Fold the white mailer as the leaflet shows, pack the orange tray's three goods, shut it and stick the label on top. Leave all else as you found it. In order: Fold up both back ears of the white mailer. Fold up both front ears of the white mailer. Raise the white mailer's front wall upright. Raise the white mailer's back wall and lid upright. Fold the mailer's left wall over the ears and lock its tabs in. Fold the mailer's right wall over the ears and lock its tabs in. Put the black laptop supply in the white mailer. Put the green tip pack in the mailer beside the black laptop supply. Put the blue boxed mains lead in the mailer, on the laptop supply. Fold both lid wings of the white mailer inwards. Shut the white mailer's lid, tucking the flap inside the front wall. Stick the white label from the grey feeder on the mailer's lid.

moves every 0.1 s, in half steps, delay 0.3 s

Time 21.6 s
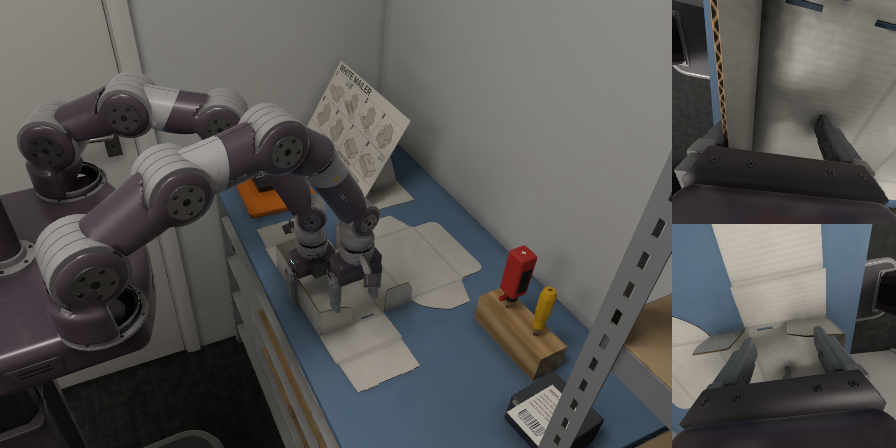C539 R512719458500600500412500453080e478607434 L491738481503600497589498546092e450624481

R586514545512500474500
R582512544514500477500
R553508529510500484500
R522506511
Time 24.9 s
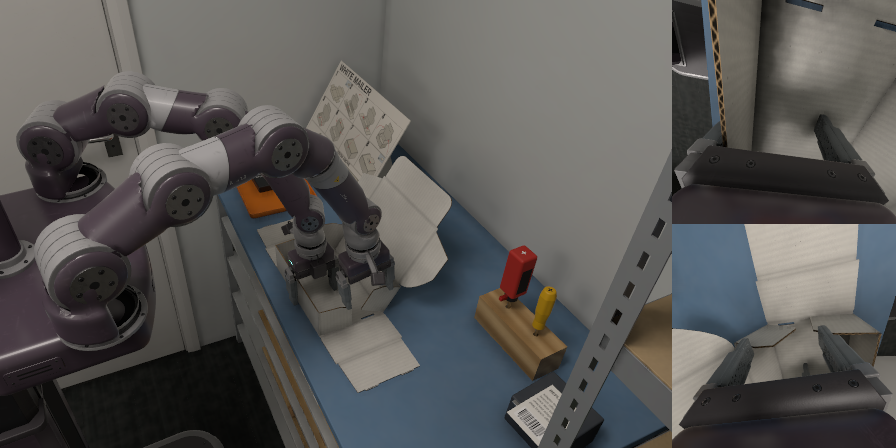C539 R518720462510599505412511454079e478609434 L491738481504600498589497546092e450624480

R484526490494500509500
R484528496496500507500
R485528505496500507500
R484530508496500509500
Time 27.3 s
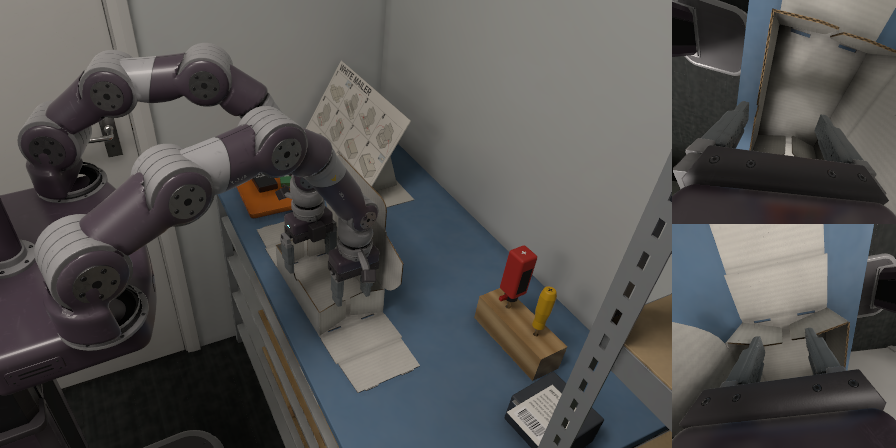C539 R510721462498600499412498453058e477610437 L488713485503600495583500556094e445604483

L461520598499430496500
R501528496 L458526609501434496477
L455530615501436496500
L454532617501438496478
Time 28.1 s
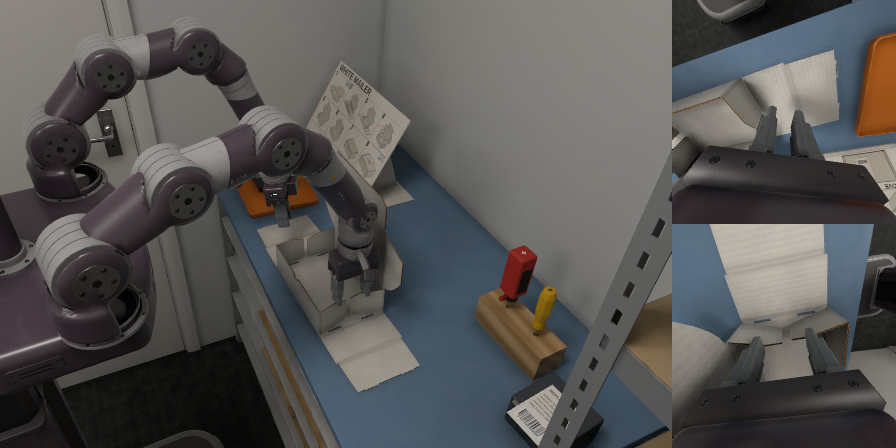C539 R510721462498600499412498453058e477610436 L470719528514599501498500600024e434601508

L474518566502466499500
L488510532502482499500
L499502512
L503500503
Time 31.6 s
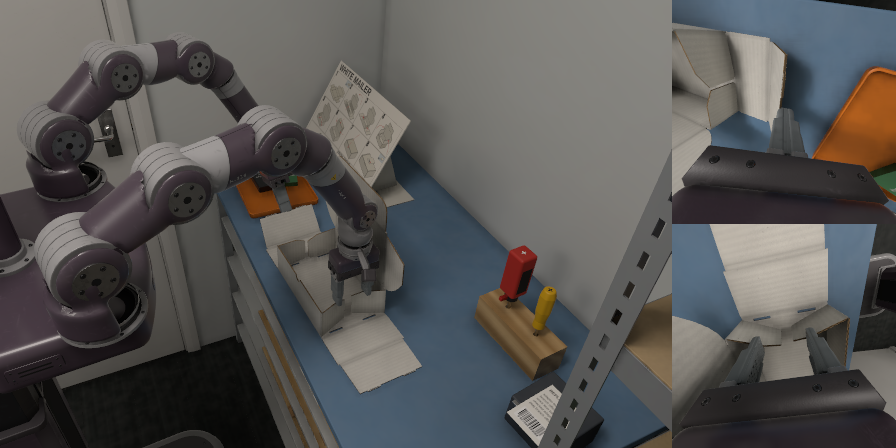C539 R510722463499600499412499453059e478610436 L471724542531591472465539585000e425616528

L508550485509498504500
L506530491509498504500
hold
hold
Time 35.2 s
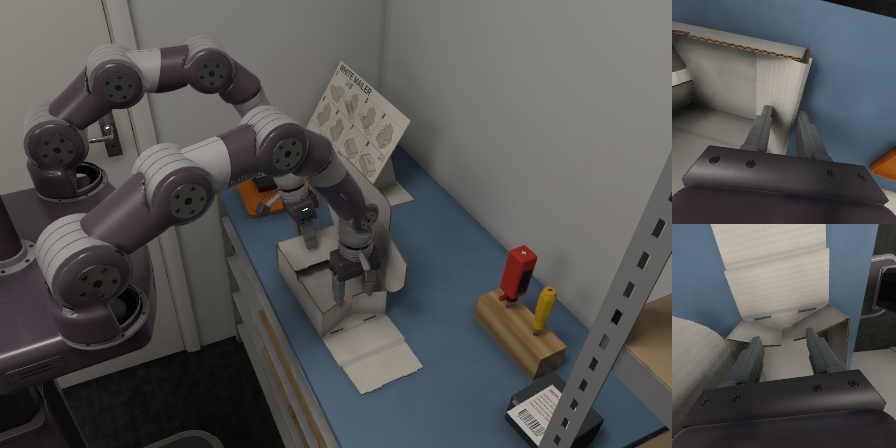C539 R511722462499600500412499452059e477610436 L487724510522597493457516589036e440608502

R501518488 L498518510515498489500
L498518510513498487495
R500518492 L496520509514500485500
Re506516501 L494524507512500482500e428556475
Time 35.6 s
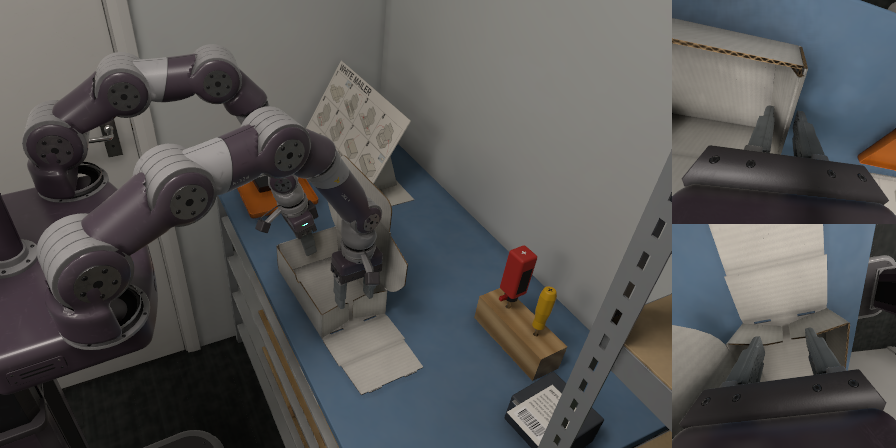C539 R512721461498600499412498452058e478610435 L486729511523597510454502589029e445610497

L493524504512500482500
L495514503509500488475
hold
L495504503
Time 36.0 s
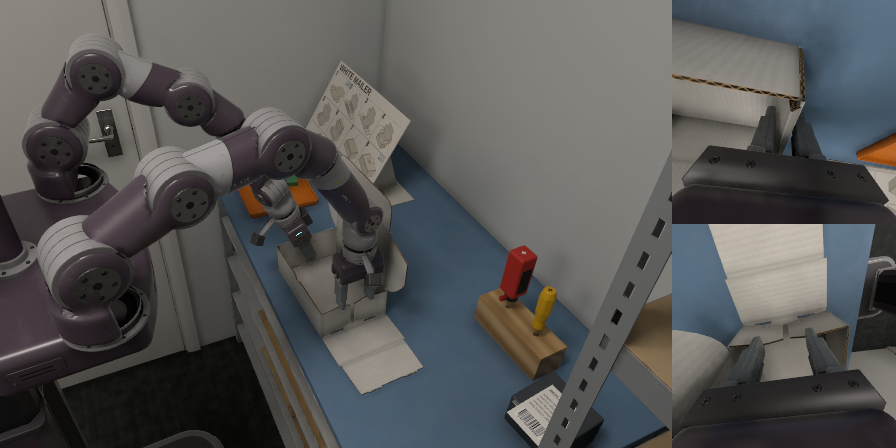C539 R512721460498600499412497453058e478610435 L486733512535592517454501589026e432619492

hold
L495504503
hold
hold
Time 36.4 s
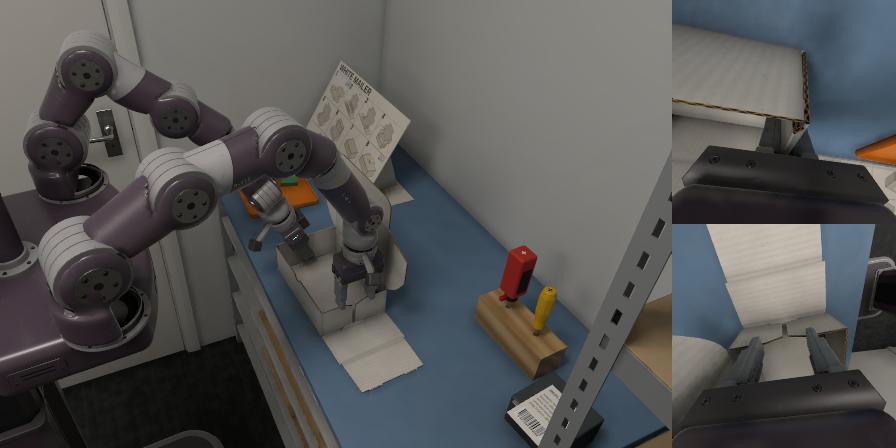C539 R512721460497600499412497453060e478610435 L486733512539590520453501588014e425625489

hold
hold
hold
hold
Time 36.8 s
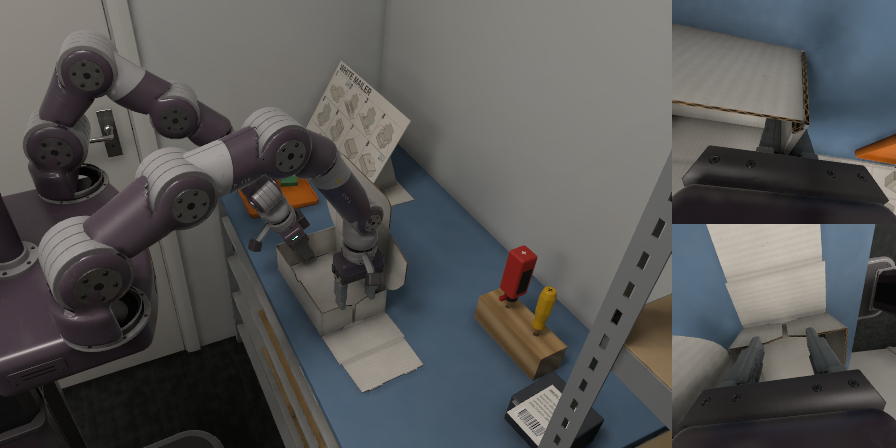C539 R512721460498600499412497453060e478610435 L486733512539590520453500588013e425625489

hold
hold
L496504501500500502506
L496514501
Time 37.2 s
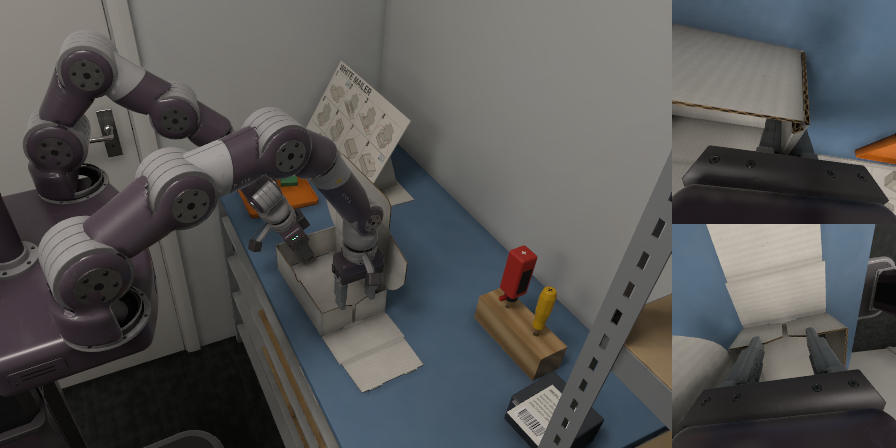C539 R512721460498600499412497453060e478610435 L486733512539590521453500588013e425625489

L496530501
L496534501
hold
hold
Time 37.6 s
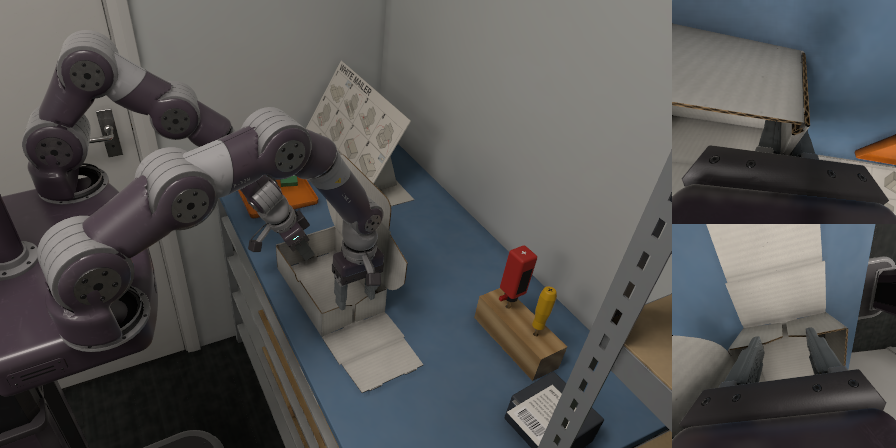C539 R512721460498600499412497453060e478610435 L486734512539590520453500588014e425625489

L497524503
L497526503
hold
L500526502
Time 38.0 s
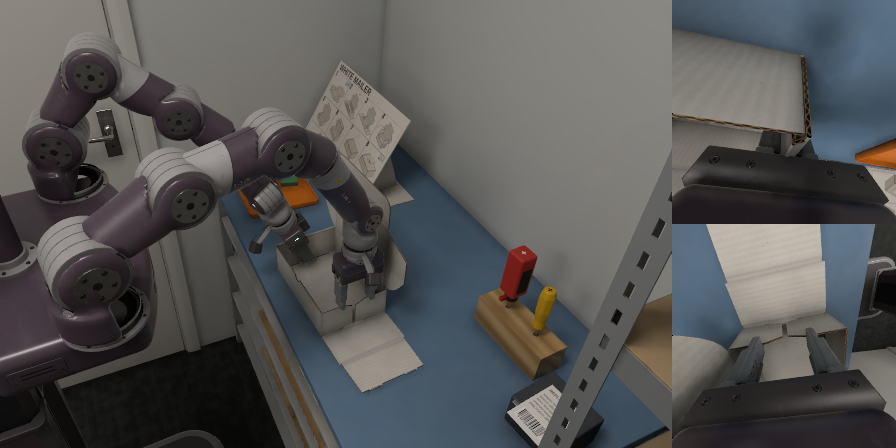C539 R512721460498600499412497453059e479610435 L485735512537591520453500588014e427626490

L500528502
hold
hold
hold
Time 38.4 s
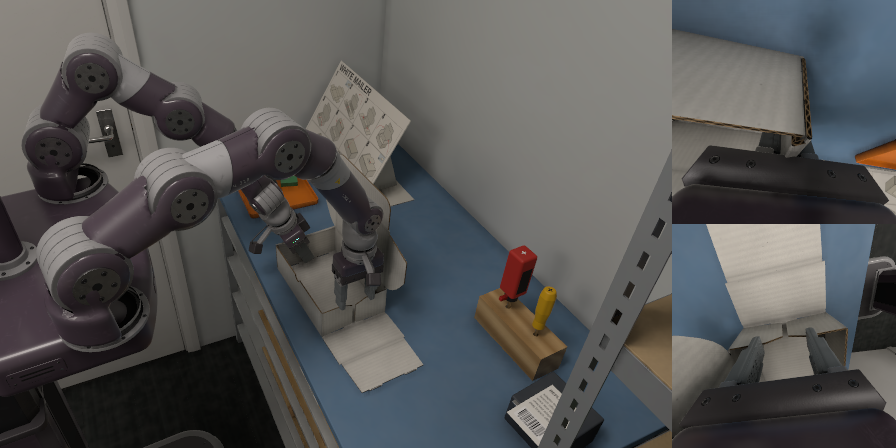C539 R512721460498600499412497453059e479610435 L485736512537591520453500588014e427626490

L499526504503502497490
L499528504
hold
L499530504
hold
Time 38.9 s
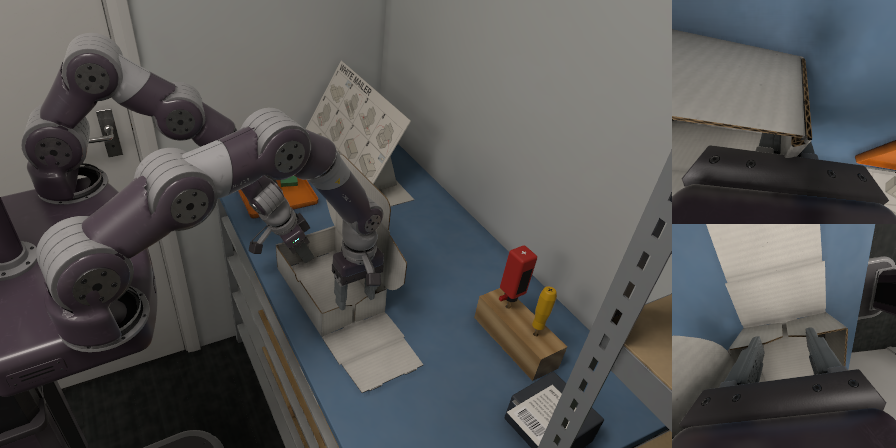C539 R512721460498600499412497453060e479610435 L485736512537591520453500588014e427626490

hold
L500530502503502497507
hold
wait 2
L499530504
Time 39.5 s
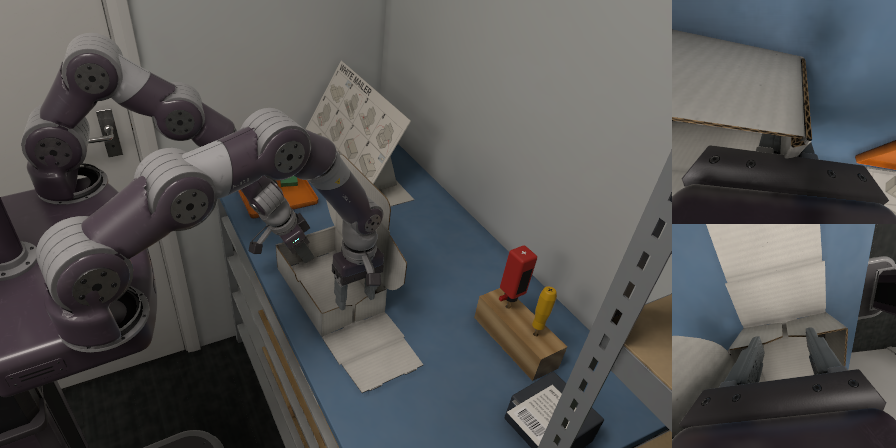C539 R512721460498600499412497453060e479610435 L485736512537591520453500588014e427626490

L499532504
hold
hold
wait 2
L497516503503502497510
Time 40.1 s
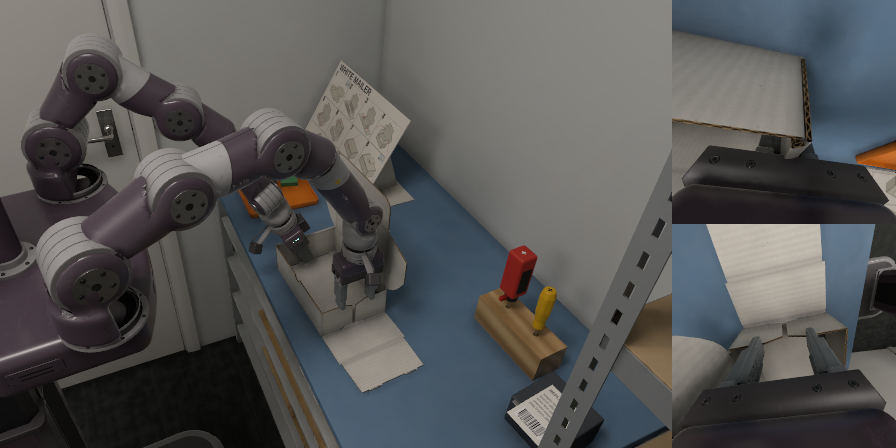C539 R512721460498600499412498453060e479610435 L485736512537591520453500588014e427626490

L499502504503502497503
R499516496 L500500502
R501512494
R502510492 L501502504503500497500
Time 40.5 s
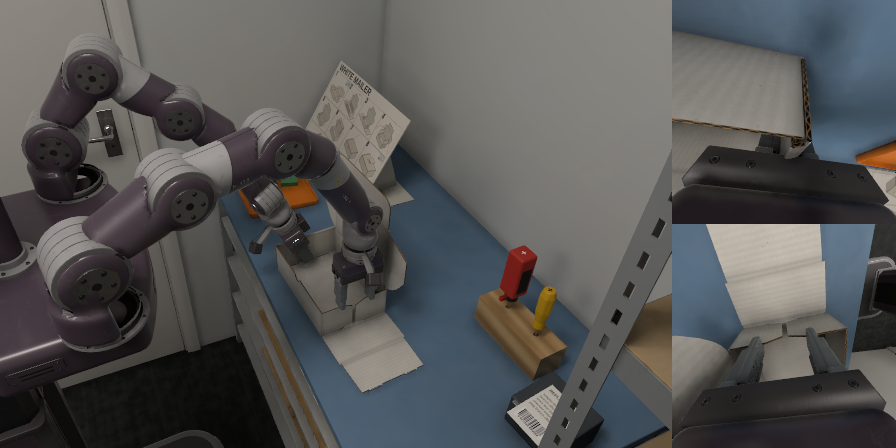C539 R512721460498600499412497453060e478610435 L485736512537591520453500588024e427626490

R504508493
hold
hold
hold
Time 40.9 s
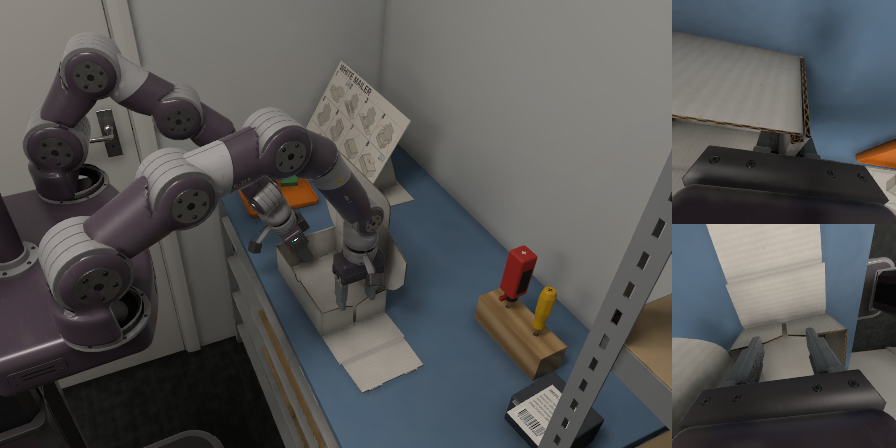C539 R512721459497600499412497453060e479610435 L485735511537591520453500589017e426625490

hold
hold
L499504504500500498483
hold
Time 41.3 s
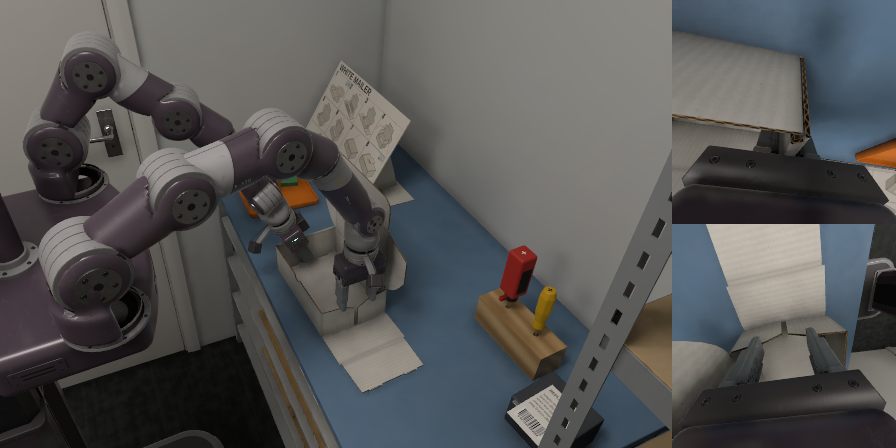C539 R513721459497600499412497453060e479610434 L485735512538590520453500588017e426626490

hold
hold
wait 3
R500508500
hold
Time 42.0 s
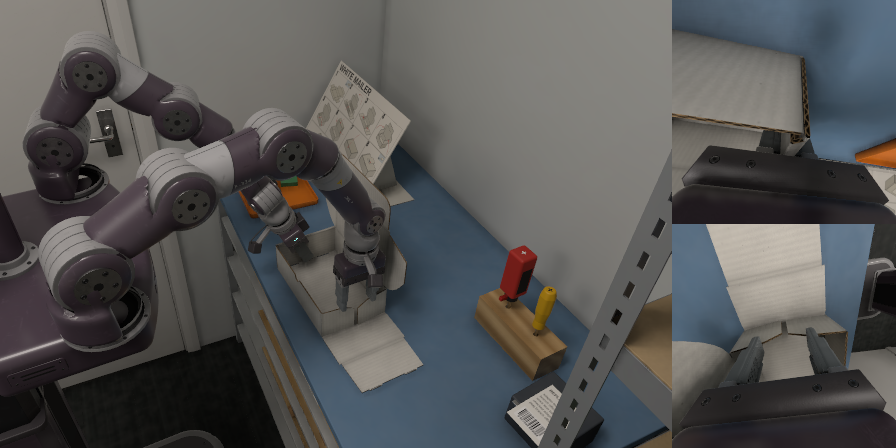C539 R513721459497600499412497453060e479610434 L485735512538590520453500588013e425626490

hold
hold
L500500500500500500500
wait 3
L500500502500500500510
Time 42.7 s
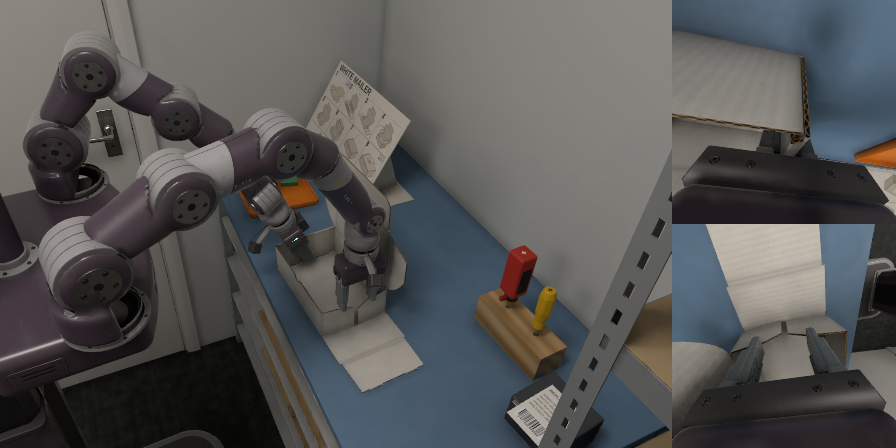C539 R513721459497600499412497453060e479610434 L485735512538590520453500588013e425626489

L500500502500500500504
L500500500
hold
hold
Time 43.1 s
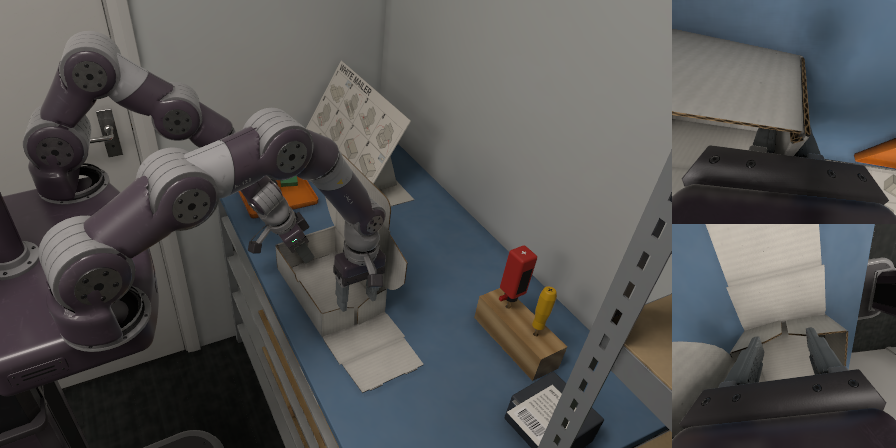C539 R513721459497600499412497453060e479610434 L485735512538591520453500588024e425626489

R500506500
R498504500
R498502500
R498502500
hold
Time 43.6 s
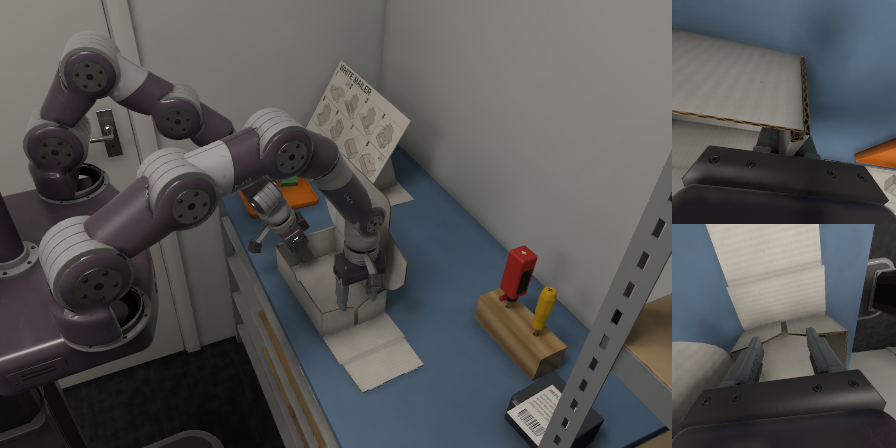C539 R513721459497600498412497453061e479610434 L485735512537591520453500588018e426625490

hold
hold
L500500502500500498483
R500502500
hold
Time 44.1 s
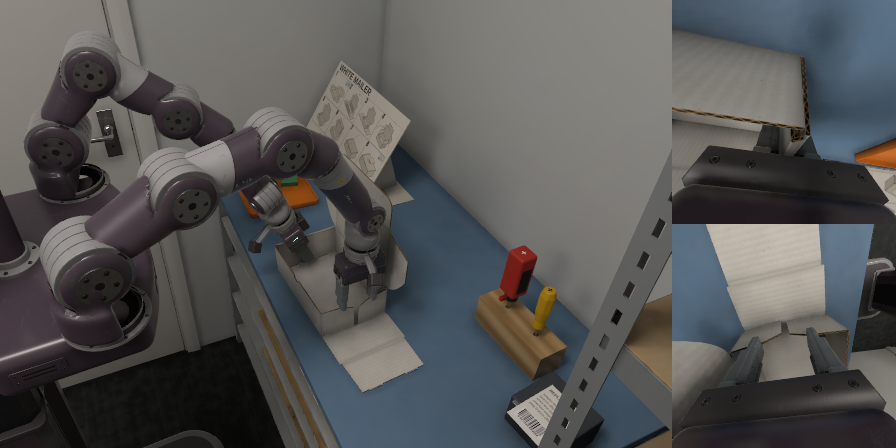C539 R513721459497600498412496453061e479609434 L485735512537591520453500588018e426625490

hold
hold
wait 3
L500506500502502499506
L500522500
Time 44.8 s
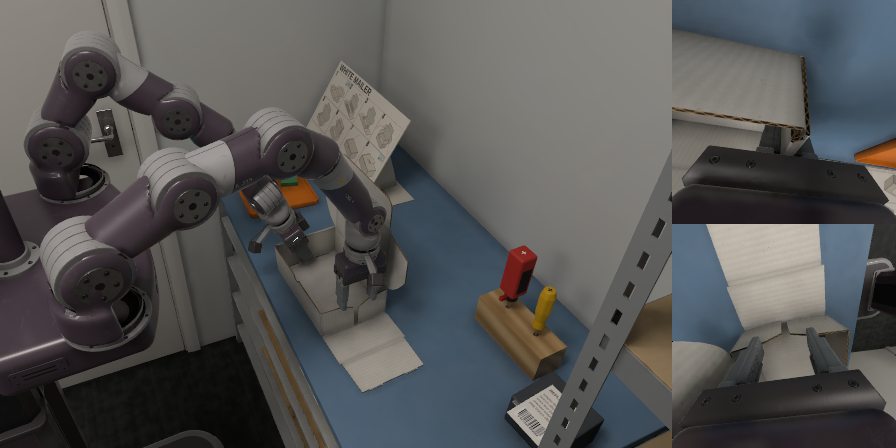C539 R513721459497600498412496453061e479610434 L485735512538591520453500588013e425625489

L500532500
L498530500500502498504
L498524500
L498524500500502498500
L500526500
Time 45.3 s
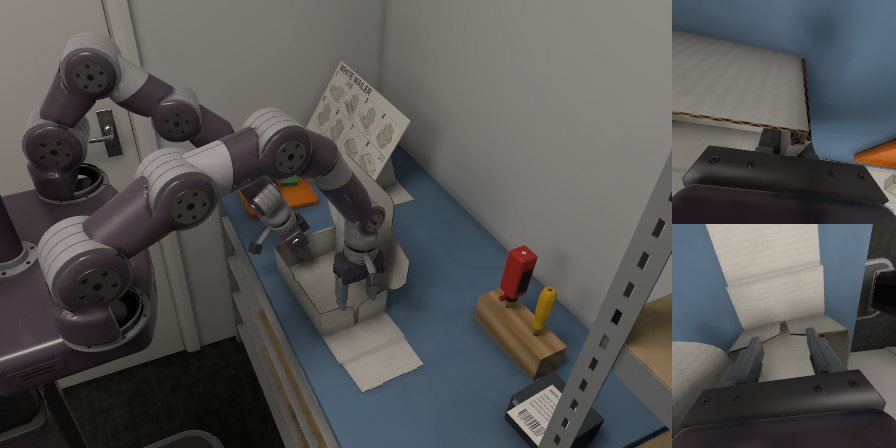C539 R512721459497600498412497453061e479610434 L485736512538590520453500588015e426627490

hold
hold
hold
L500526500
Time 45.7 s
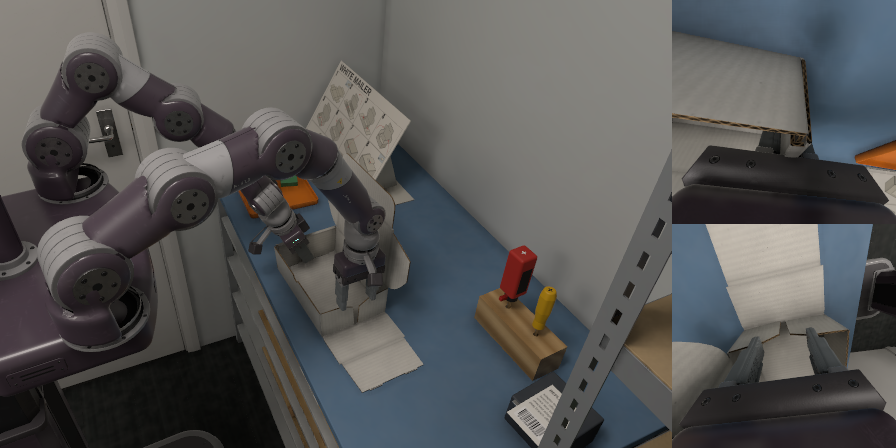C539 R512721459497600499412497453060e479610434 L485736512537591520453500588014e427626490

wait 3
R502490500 L500520500
R505478495500506500500 L500514500
R517474473502528499500 L500512500
R529476447505550497500
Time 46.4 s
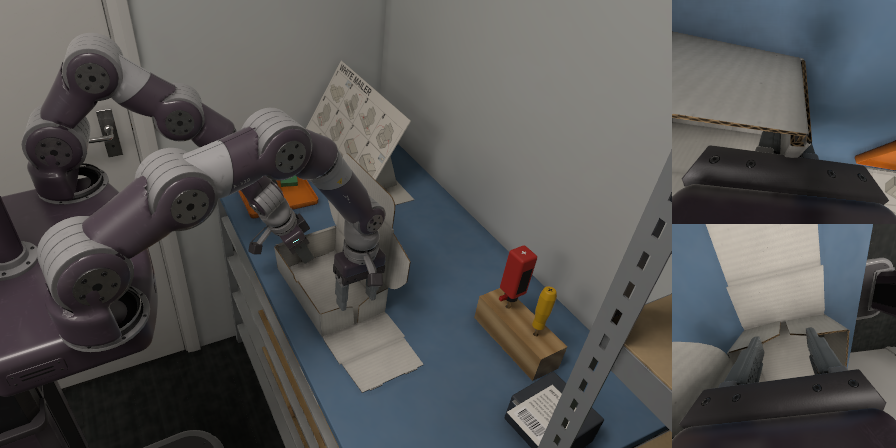C539 R513721459497600499412497453060e479610434 L485736512537591520453500588014e427626490

R536486433507564496500
R539498431507570496490
R534506432507570496500
R528512433507570496484
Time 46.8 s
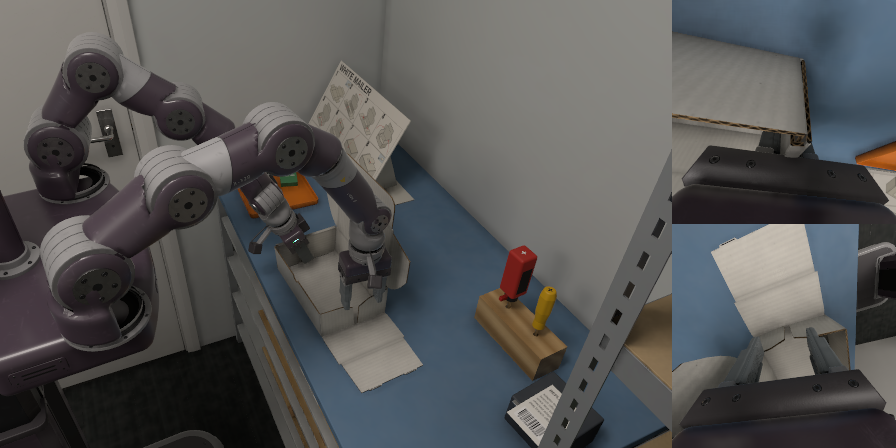C539 R516716453498600501404498471061e480605429 L485736512537591519453500588014e427626490

R524518434507570496500
R519524435507570496482
R517528436507568496500
R517528438507568496483
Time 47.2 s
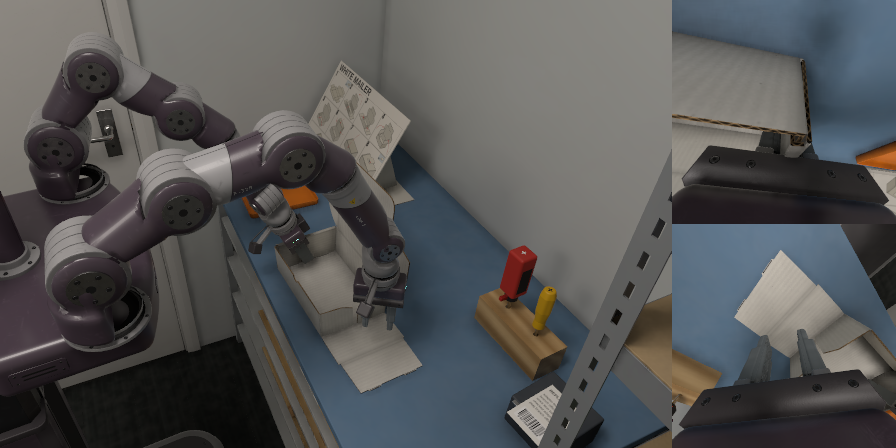C539 R524717439503600507403502523035e484603419 L485736512537591519453500588014e427626490

R514526440507566496500
R513522445507558496500
R508514465505538497500
R504506482500518498500
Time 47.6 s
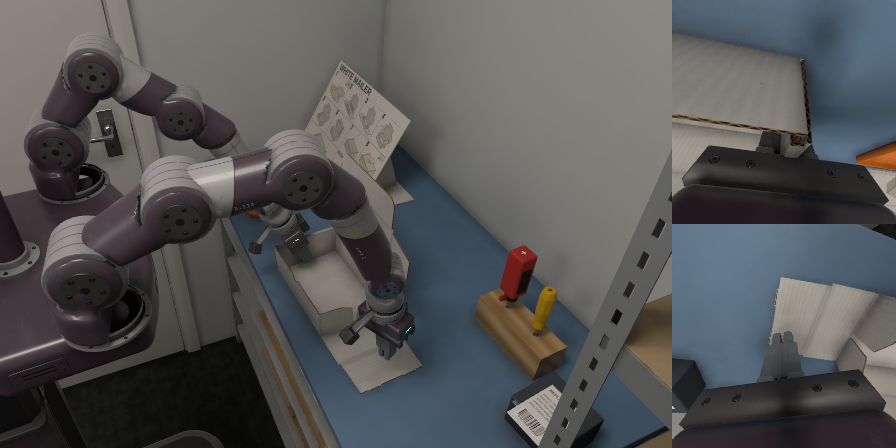C539 R528723425510599509427501569000e488606410 L485736511537591519453500588014e427626490

hold
R498500500500502500500
hold
hold
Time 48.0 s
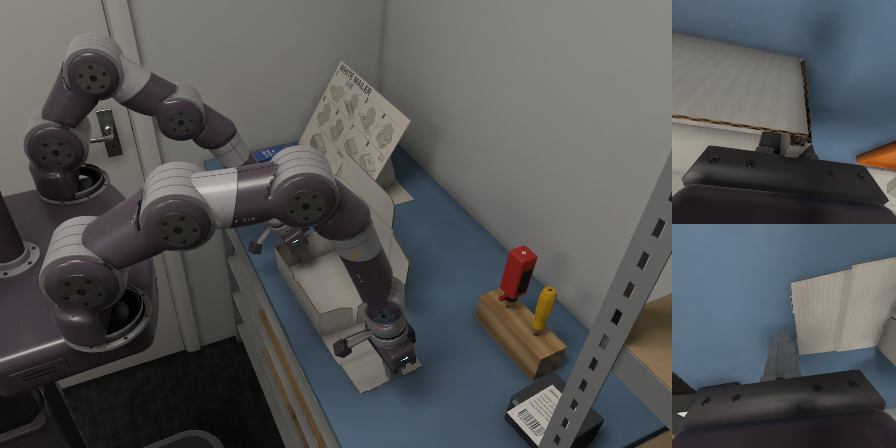C539 R531727416515599509452500587000e490609405 L485736511537591519453500589014e427626490

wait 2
R498498501
R496496501
R494494501
R494496499 L500512502
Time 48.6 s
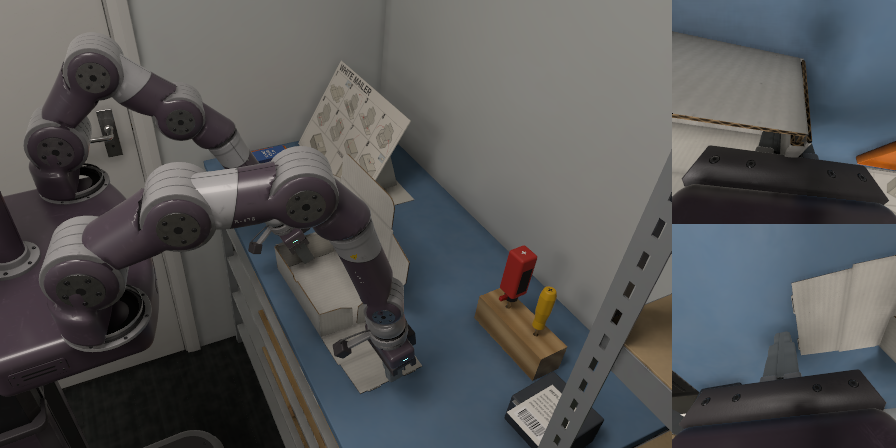C539 R530727416515599509452499588000e490609405 L485736511537591519453500589014e427626490

hold
hold
hold
R508528510
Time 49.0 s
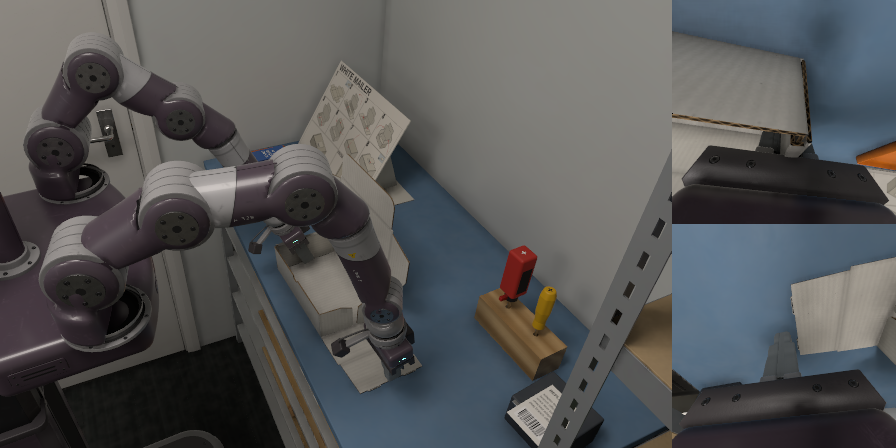C539 R530726416515599509452499588000e489608405 L485736511537591519453500589014e427626490

R516556518498500500500
R515556516
R509538512
R502522511
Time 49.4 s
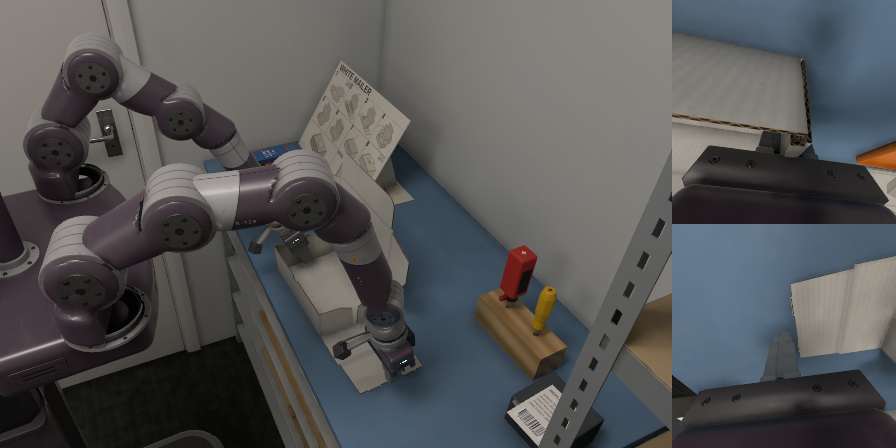C539 R531731417515599508452500588000e490610405 L485736511537591519453500589014e427626490

R496514509
R493506513
R492498517
R493490513
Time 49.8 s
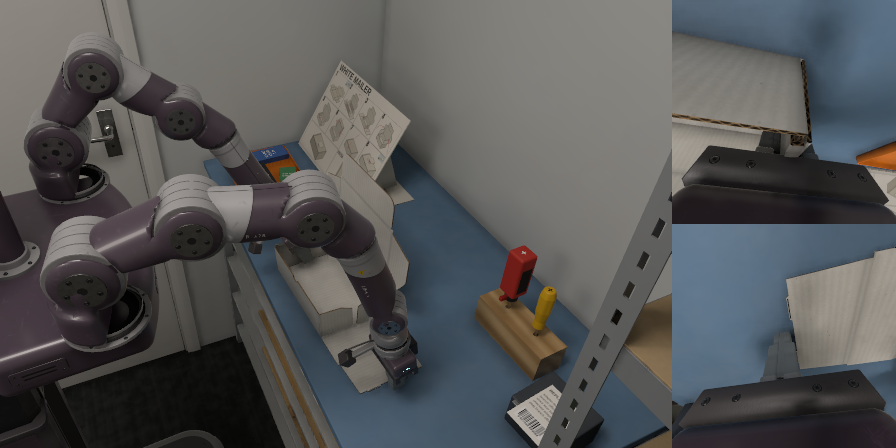C539 R533738420515599508452500588000e492620408 L485736511537591519454500589014e427626490

R494480509502500500500
R491470510507498504500
R489464514515496508500
R485464519523496514500
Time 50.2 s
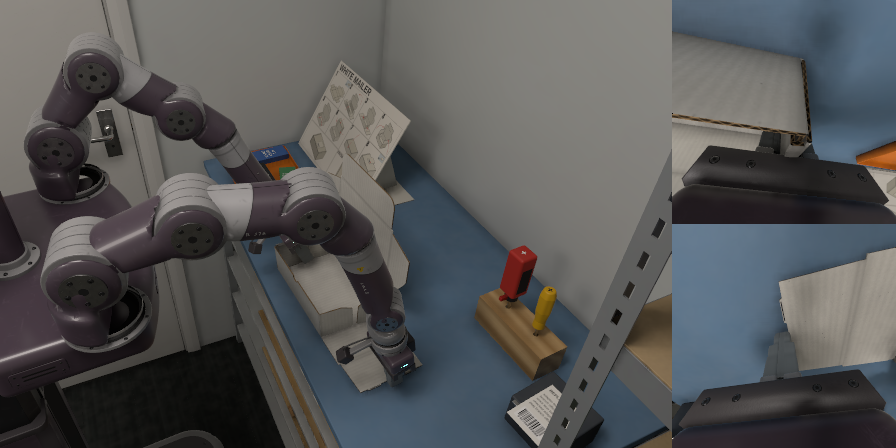C539 R532738421515599508452501588000e492620409 L485736511536591519453500588014e427626490

R483464527531494518500
R480468534534492520500
R477474538534492520500
R473488543535494518500
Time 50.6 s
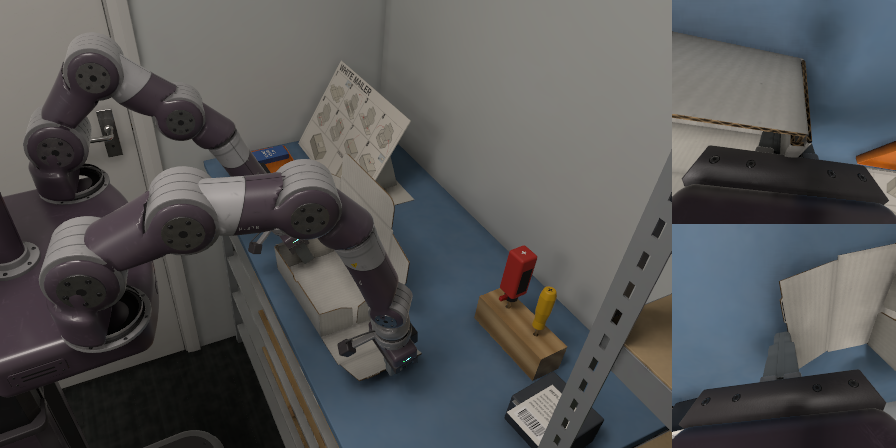C539 R531730424509598520451487586000e491614406 L485736511537591519453500588014e427626490

R471502547533494518500
R474528541523496514500
R478556532511498507500
R481580528498500500500
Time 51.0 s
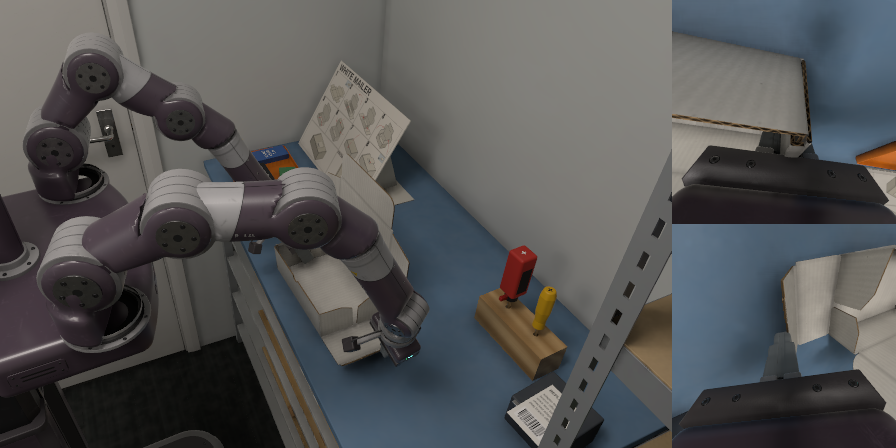C539 R528724430496590543450461577000e491614401 L485736511537591519453500588014e427626490

R495556519489502493500
R492530508
R493510504497502497500
hold
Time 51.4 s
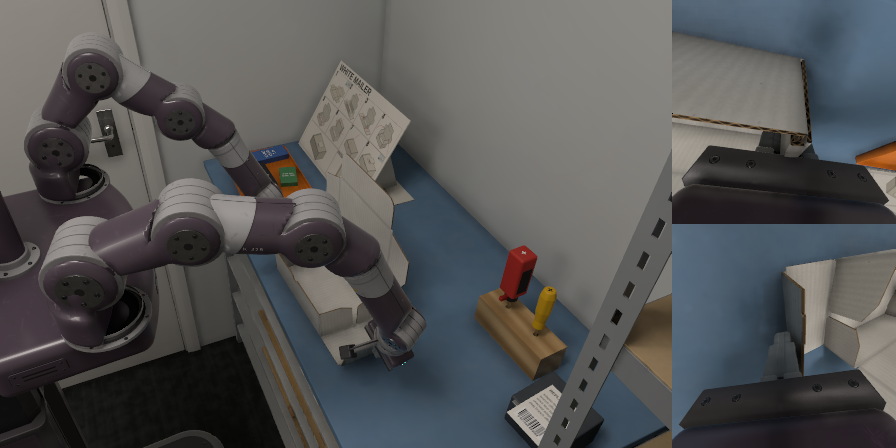C539 R525734436492588547450456574000e493624402 L485736511536591519453500588014e426626490

hold
hold
hold
hold
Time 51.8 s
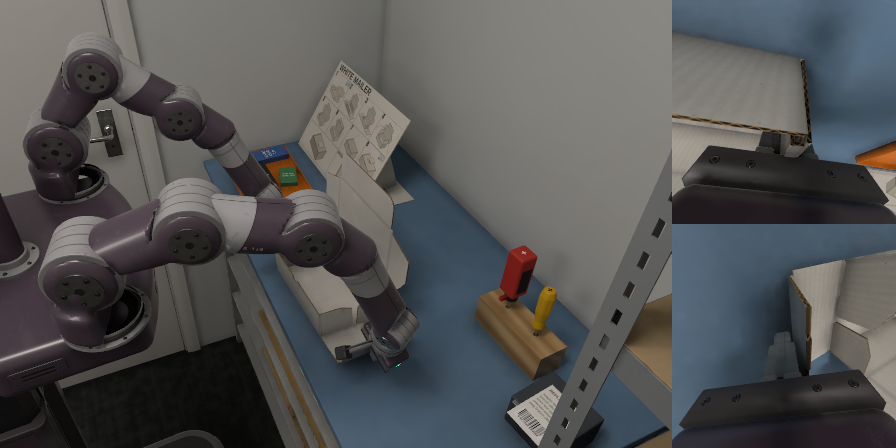C539 R524737436493589544450459576000e492626404 L485736511537591520453500588014e426626490

R497490505
R496478509
R493468511499500498500
R492464515497500497500
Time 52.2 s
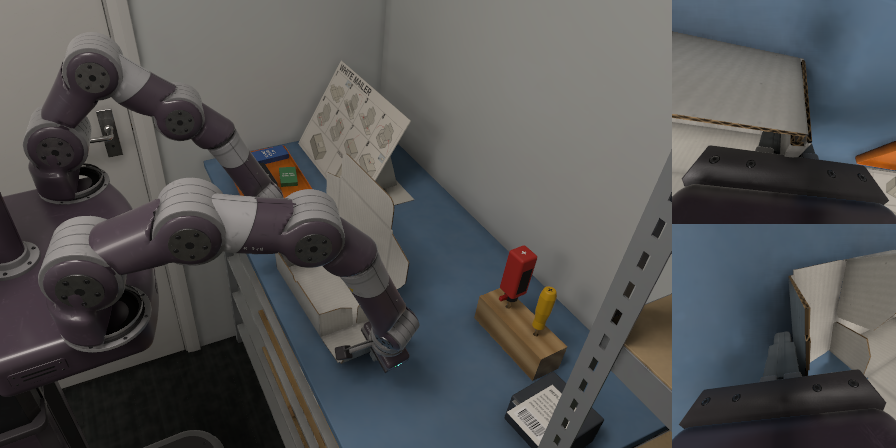C539 R524736436494589544450459576000e492626404 L485736511537591520453500588014e426626490

R489458522496500499500
R485454527496500499500
R480456534496500499500
R478462540496500499500
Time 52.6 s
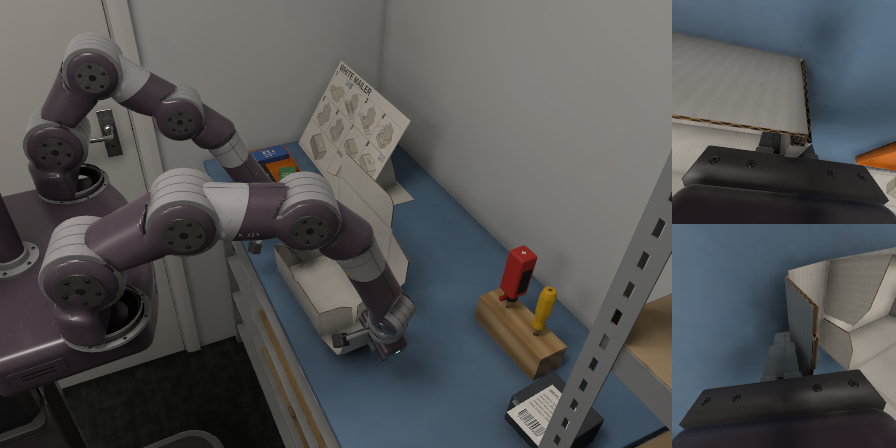C539 R523730439495590543450461577000e491619406 L485736511537591519453500588014e426626490

R478470542500500500500
R477478544503500503512
R478486542509498504500
R481494539511498505530
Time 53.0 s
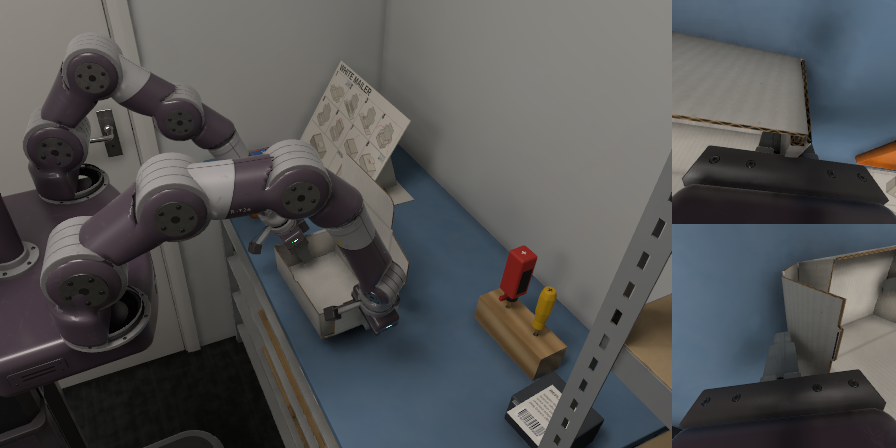C539 R519721446496592540450464578000e487610411 L485736511537591520453500588014e427626490

R484498531511498507500
R485498527509498504517
R486500525500500500500
R485504527489502495504
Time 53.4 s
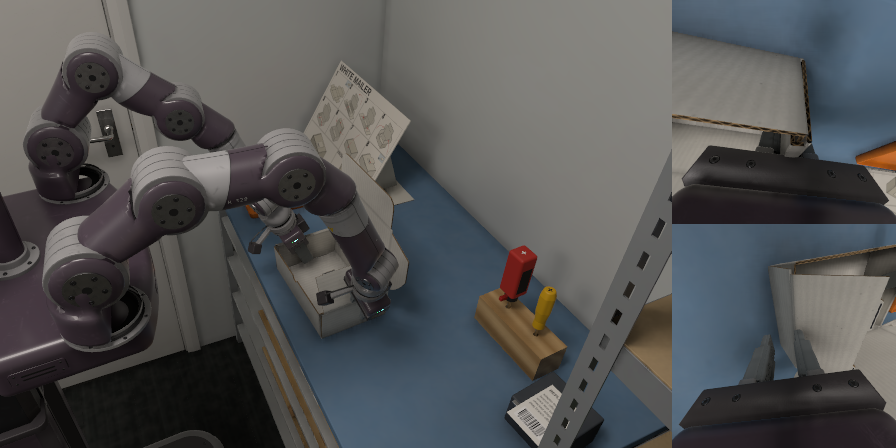C539 R515718454493589545450458576030e485608415 L485736511537591519453500588014e426626490

R486510525478504489500
R487518522473506485494
R489526514469506484500
R493530504467506482490
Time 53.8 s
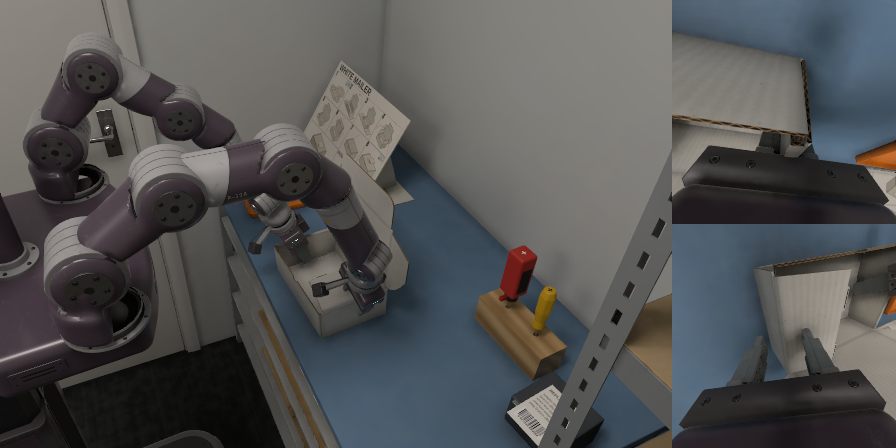C539 R512719459495590543450461577049e483608418 L485736511537591520453500588014e427626490

R496532499472506481500
R500532498477506482500
R500522500486504489500
hold
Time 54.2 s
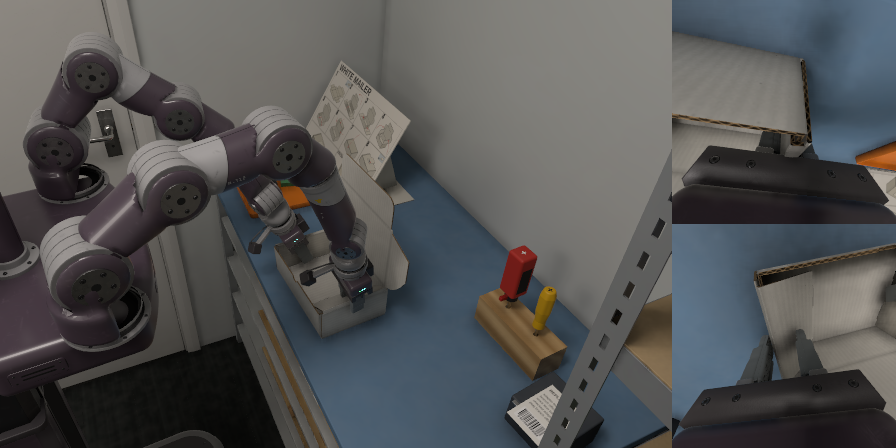C539 R510724461508597522450485585034e479606429 L485736511537591519453500588014e426626490

hold
hold
hold
hold
